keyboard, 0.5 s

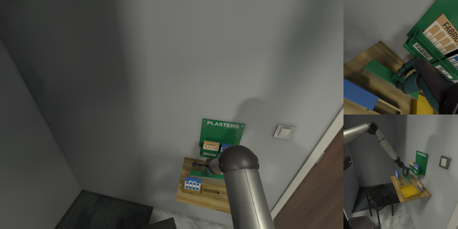R 216 854 624, 1 100 1, 15 -1 99, 11, tips 15 33 125, 24 59 126, 6 59 126, -10 40 66, -21 39 60. Base. Camera 1787, 0 57 82, 100 0 0

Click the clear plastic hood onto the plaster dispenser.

> d5 r66 w2 e1 x11 thumb 1 6 -2 index -1 -4 -2 middle 0 -3 -1 ring 0 0 -5 little 1 0 -4
